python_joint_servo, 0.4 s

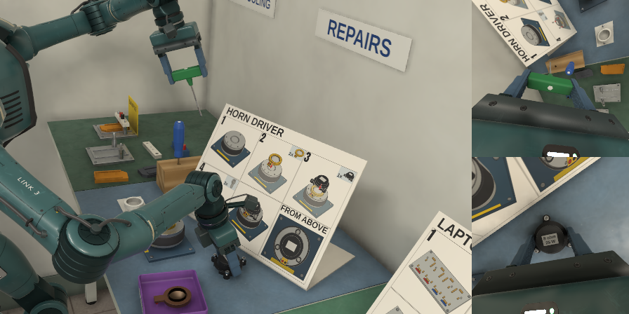R joints 57 37 -69 88 -128 73 36, 563 -188 17, 34 6 -94, 21 -98 2, 63. L joints 102 38 -75 98 87 -99 128, 511 149 337, 34 -6 -94, -87 36 -34, 75. Torso joints 384. Base. Camera 293 -1089 707, 25 87 -42, 97 -24 9
right.servo_j([0.996, 0.652, -1.196, 1.536, -2.235, 1.274, 0.624])
right.gripper.move(0.063)
left.servo_j([1.786, 0.657, -1.301, 1.706, 1.518, -1.719, 2.234])
left.gripper.move(0.075)
torso.move(0.384)
base.move(0.000, 0.000, 0.000)

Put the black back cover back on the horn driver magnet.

right.servo_j([1.023, 0.663, -1.183, 1.565, -2.213, 1.314, 0.628])
right.gripper.move(0.053)
left.servo_j([1.787, 0.657, -1.301, 1.707, 1.518, -1.720, 2.235])
left.gripper.move(0.066)
